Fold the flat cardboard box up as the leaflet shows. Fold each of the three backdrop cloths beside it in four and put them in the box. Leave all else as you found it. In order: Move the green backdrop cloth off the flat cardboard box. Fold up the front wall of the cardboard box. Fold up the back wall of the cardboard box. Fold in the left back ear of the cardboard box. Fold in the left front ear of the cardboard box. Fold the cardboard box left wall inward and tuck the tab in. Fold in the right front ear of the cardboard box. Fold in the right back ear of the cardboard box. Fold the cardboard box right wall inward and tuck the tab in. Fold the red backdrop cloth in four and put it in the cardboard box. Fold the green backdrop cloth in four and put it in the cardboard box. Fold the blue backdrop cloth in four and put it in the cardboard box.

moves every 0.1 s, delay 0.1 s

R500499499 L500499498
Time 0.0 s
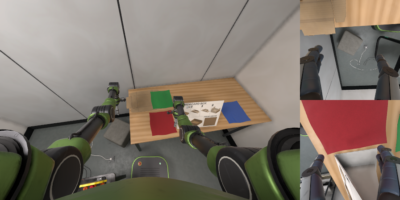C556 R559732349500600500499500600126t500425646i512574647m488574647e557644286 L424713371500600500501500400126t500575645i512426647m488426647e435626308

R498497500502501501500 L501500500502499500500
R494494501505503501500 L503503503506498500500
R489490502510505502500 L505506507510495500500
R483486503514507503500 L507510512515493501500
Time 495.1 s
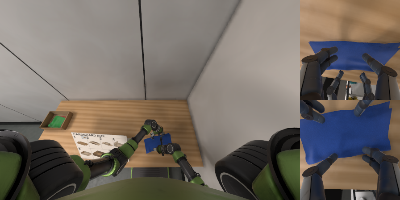C556 R523744285501597523599496516060t500461645i512538647m488538647e571647205 L517744308498597477599505515060t500539646i512463647m488462646e454654254

R497512502 L501513498
L500506499
hold
hold
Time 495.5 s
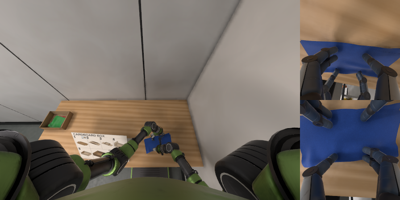C556 R522748286500597523598496520060t500461645i512538647m488538647e569649209 L518748307500597477598505520060t500539646i512463647m488462646e454654255

hold
L499500499
R500501500 L499501499
R500502500 L500502499
L500503499
R499502500 L500503499
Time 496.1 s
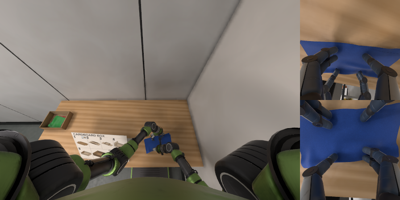C556 R522749286500597523598496520060t500461645i512538647m488538647e569649210 L518749307500597477598505520060t500539646i512463647m488462646e455654255

R499503500 L500503498
L499503498
R500503500
Rt500499500
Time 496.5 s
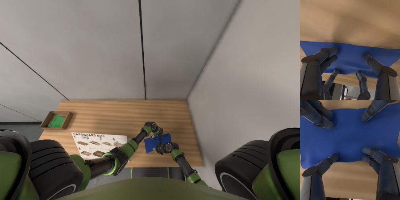C556 R522749287499597523598496520059t500462645i512538647m488538647e569649210 L518749308501597478598504520060t500539645i512462647m488462646e455654255

hold
Lt500501500
Rt500499501
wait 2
Rt500505500i500495500m500495500 Lt500495500i500505500m500505500
hold
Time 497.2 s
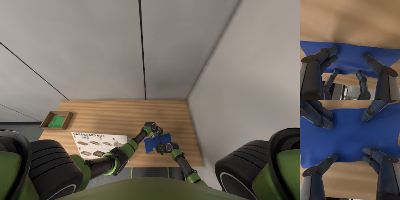C556 R522749287499597523598496520059t500461645i512538647m488538647e569649210 L518749308500597478598504520060t500539645i512462646m488462646e455654255

R500502500i500495500 L499502498499500501500
Rt500505500i500495500m500495500 Lt500495500i500505500m500505500
Rt500505500i500495500m500495500 Lt500495500i500505500m500505500
R500502499500500498500t500505500i500495500m500495500 L499503498499500501500i500505500
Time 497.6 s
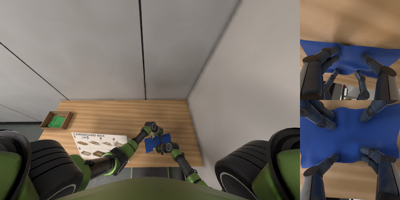C556 R522749287499597523598496520052t500465645i512532647m488534647e569649210 L518749308500597477598504520051t500535645i512466646m488468646e455654255

Rt500505500i500495500m500495500 Lt500495500i500505500m500505500
Rt500505500i500495500m500495500 L498503498499500502500t500495500i500505500m500505500
Ri500495500m500495500 L498502498i500505500m500505500
R501502499501500498500t500505500i500495500m500495500 Lt500495500i500505500m500505500
